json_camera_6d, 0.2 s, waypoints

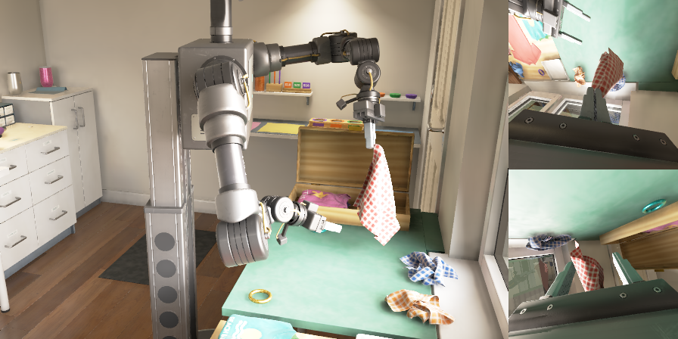R 216 159 1484, 75 25 61, -55 -26 79, 70. L 343 -74 1494, 2 99 -14, 64 10 76, 2. Base. Camera 742, 1 -95 -31
{"right": {"position": [0.216, 0.159, 1.484], "rotation": [-0.356, 0.933, 0.054, -0.551, -0.256, 0.794], "gripper": 0.070}, "left": {"position": [0.343, -0.074, 1.494], "rotation": [-0.768, 0.102, 0.632, 0.640, 0.096, 0.763], "gripper": 0.002}, "base": [0.000, 0.000, 0.000]}

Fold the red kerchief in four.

{"right": {"position": [0.216, 0.158, 1.484], "rotation": [-0.356, 0.933, 0.054, -0.551, -0.256, 0.794], "gripper": 0.070}, "left": {"position": [0.343, -0.075, 1.494], "rotation": [-0.769, 0.102, 0.632, 0.640, 0.096, 0.763], "gripper": 0.003}, "base": [0.000, 0.000, 0.000]}
